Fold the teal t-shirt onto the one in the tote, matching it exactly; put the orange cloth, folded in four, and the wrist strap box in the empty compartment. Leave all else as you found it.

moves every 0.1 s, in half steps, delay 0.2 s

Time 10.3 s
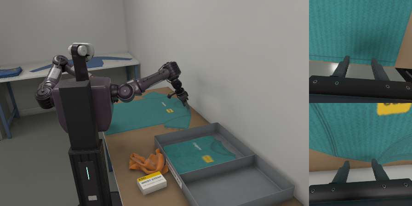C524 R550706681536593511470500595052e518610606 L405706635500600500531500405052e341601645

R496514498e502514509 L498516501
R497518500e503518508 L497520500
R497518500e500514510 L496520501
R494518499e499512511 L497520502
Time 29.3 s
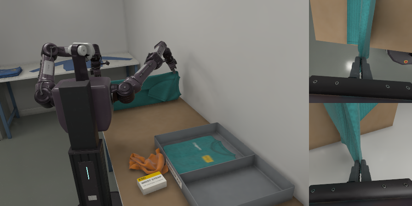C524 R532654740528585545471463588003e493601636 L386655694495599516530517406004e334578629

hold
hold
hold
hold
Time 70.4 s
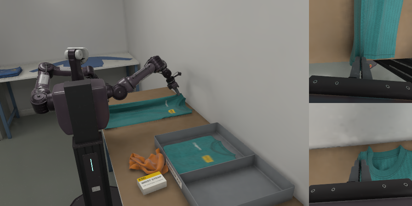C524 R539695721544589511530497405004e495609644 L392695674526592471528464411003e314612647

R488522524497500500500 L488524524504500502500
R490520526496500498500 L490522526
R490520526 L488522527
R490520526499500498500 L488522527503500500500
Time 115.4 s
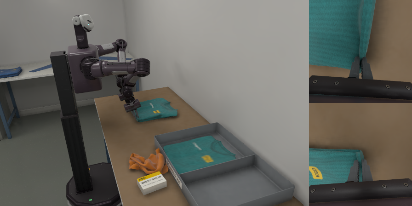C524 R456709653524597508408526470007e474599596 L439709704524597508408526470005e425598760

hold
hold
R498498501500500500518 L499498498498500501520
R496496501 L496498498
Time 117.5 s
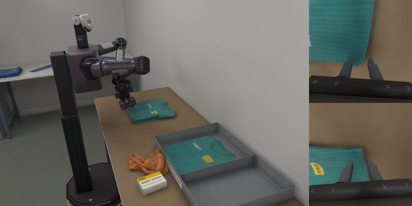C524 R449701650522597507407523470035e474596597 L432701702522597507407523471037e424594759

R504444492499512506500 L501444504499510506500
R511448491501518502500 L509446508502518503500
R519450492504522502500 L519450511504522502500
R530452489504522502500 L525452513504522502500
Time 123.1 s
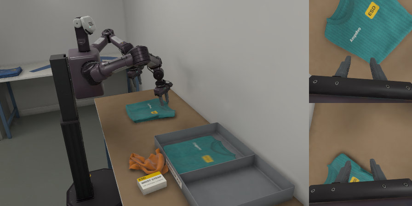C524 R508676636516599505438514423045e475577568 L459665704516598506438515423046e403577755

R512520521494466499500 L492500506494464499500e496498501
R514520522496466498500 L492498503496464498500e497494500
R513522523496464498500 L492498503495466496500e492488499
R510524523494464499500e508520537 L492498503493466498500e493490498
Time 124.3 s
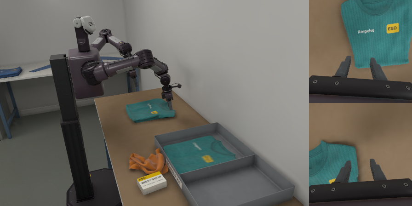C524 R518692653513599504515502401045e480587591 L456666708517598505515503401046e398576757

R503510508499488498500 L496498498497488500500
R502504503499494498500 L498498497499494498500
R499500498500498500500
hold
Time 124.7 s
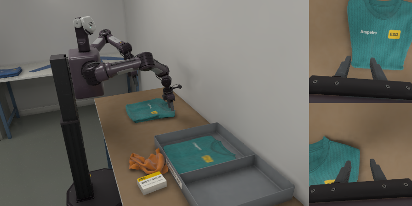C524 R519696656513599504530500405045e480591595 L455665708516599505530500405046e397577758

hold
hold
hold
hold
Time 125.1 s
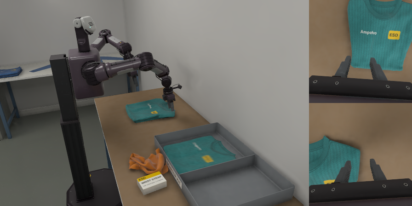C524 R519696657513599504531500405045e480591595 L455665708517598505531500405046e397577758

R499498496 L499498496
hold
hold
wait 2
R497504500503502500500
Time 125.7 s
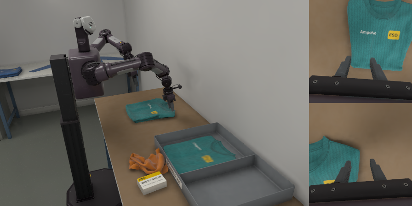C524 R520696656513599504531500405045e480591595 L456665708517598505531500405046e397577758

R496510501504506499500
R496518501506510501500
R497524502507514502500
R497528502508518501500
R495532504508518501500
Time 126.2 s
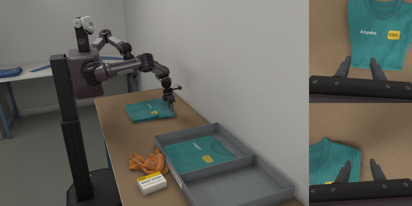C524 R519699657513599506527502404045e480593594 L456665708517598505531500405046e397577758

R497534502508512501500
R499534498506506501500
R499530498
R499526498
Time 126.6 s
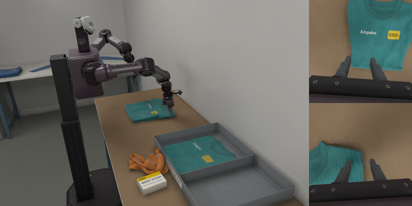C524 R519706658513599510515509401045e481599593 L456665708517598505531500405046e397577758

R497520500
R498512497
R498506497
hold
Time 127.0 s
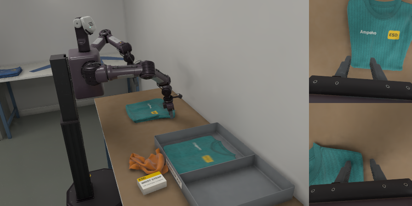C524 R519712658513599511514509401045e481603594 L456665708517598505531500405046e397577758

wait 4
R499500498
R499502498
hold
hold
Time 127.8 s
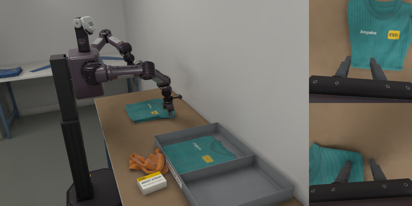C524 R519713658513599511514510401045e481604594 L456665708517598505531500405046e397577758

hold
R499502498
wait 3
R499502498499500498488
hold
hold
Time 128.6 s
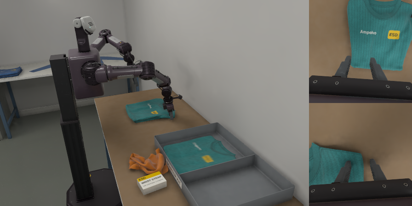C524 R519713658513599511514510401045e481604594 L456665708517598505531500405046e398577758

hold
hold
R499502496
R498502494498500501489
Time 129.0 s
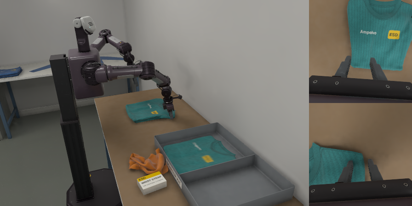C524 R519713658513598511514510401033e481604594 L455665708517598505531500405046e398577758

hold
R499502496
hold
R499504496499500498490
hold
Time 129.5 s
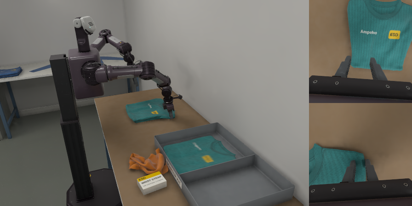C524 R519714658513599511514509401022e481604594 L455665708517598505531500405046e398577758

R498502497500500500497
hold
R498502497500500500495
R498502497500500500495
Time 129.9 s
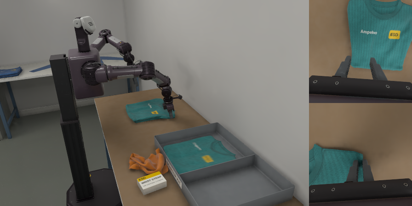C524 R519714658513599511514509401010e481604594 L455665708517598505531500405046e398577758

hold
hold
hold
hold
hold
hold
R499500498
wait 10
R499502498
hold
R498500497
hold
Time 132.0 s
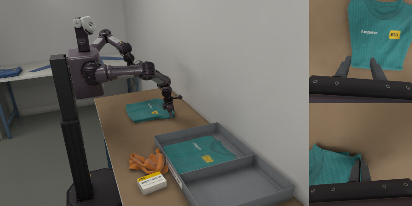C524 R519714658513599511514509401003e481604594 L455665708517598505531500405046e398577758

hold
hold
R499502498
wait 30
R499498498
hold
R499498498
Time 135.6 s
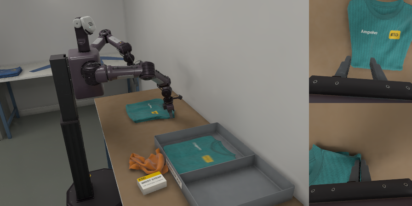C524 R519714658513599511514510401003e481604594 L455665708517598505531500405046e398577758

R499494498
R499488498
R499484498
hold
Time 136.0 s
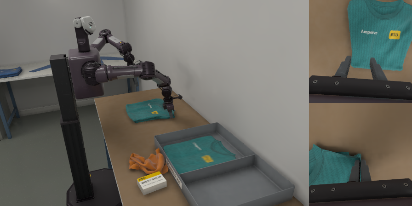C524 R519713658513599511514509401002e481604594 L456665708517598505531500405046e398577758

hold
hold
hold
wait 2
R497498500
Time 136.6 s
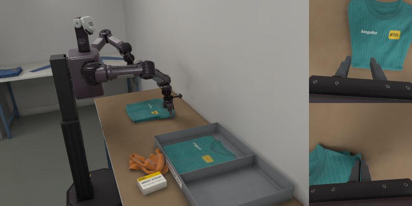C524 R519711658513599511514509401002e481603593 L456665708517598505531500405046e397577758

hold
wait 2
R498490497498502501500
R496480495
R492470493498502501500
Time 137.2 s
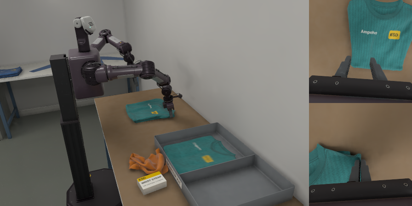C524 R519711658513599511514509401002e481603593 L456665708517598505531500405046e397577758

R488462491497504502500
R485454491497504502500
R484448489496504501500
R482446486494506502500
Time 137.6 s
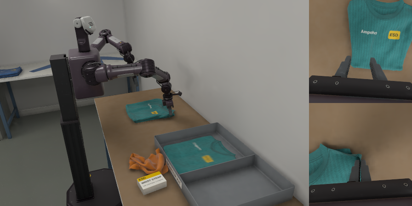C524 R518706657512599509512508401002e481599592 L456665708517598505531500405046e397577758

R479446486495506504500
R479448486495504504500
R478450484495504504500
R475452484495506504500
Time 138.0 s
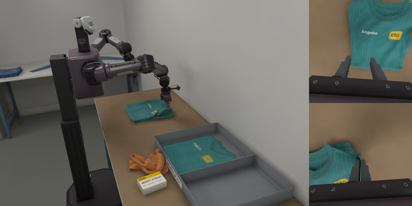C524 R514694655510599506508505400002e481592589 L456665708517598505531500405046e397577758

R473454485498508504500e494470492
R472454487498510504500e493470488
R469454483498512504500
R466456483499512506500
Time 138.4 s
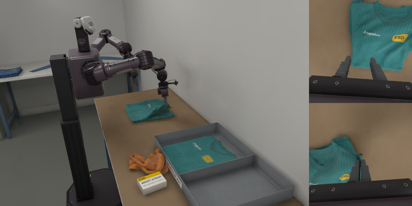C524 R509683652508600503503502400002e480586586 L456665708517598505531500405046e397577758

R464456480499512506500
R462456481498512504500
R461458479498512504500e486464485
R458460479500512503500e484462482
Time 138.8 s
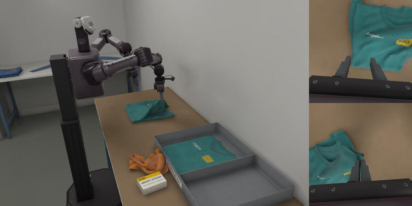C524 R502674649505600501494502400002e478581580 L456665708517598505531500405046e397577758

R458462479500512503500e485468481
R457466478499512506500e483466485
R459468476499512506500e484470482
R459470476500512503500e482474481
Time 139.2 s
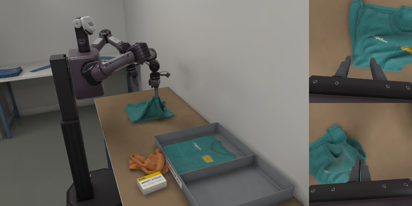C524 R493665645503600500485501401002e475573575 L456665708517598505531500405046e397577758

R458472479500512503500e481472482
R456474479498514501500e484480479
R454474477500514500500e488488474
R455474474500514500500e486490473
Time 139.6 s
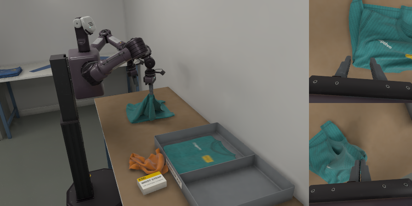C524 R485658640500600500475500403002e471566570 L456665708517598505531500405046e398577758

R454476473500514500500e480482475
R451480472500514500500e476478476
R452480474498514501500e480484475
R456484476500512503500e486494478
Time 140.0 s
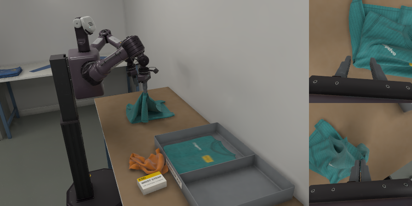C524 R475653635501600500465500406002e467563563 L456665708517598505531500405046e398577758

R464488480501510502500
R472492484500508500500
R479494489
R488496494
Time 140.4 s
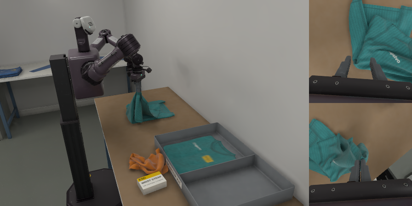C524 R465650630500600500456500410002e463561557 L455665708517598505531500405046e398577758

hold
hold
R499498498500502500500
hold
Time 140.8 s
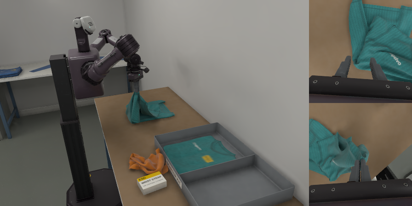C524 R463649629500600500455500411002e462561556 L456665708517598505531500405046e398577758

hold
L512500496
L527500492
R499500498 L541502488502500499500
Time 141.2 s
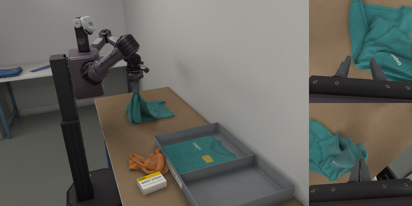C524 R463649628500600500454500411002e462561556 L456665708517598505531500405046e398577758

L553504484
L564506478502500496500
L572510475501500494500
L575514472501500494500
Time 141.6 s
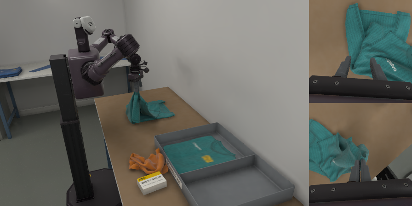C524 R463649629500600500454500411002e462561556 L465666706517598506531500405046e406576754

L571516470502500496500e562500452
L568516467502500496500
L565518467502500493500
L559520465
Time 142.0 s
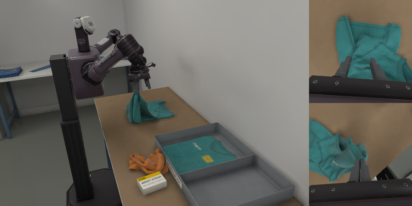C524 R463649628500600500454500411002e462561556 L481669700520598507531500405046e419576745

L555520463501500494500
L551522461501500494500
L546526459502500496500
L545528457502500496500
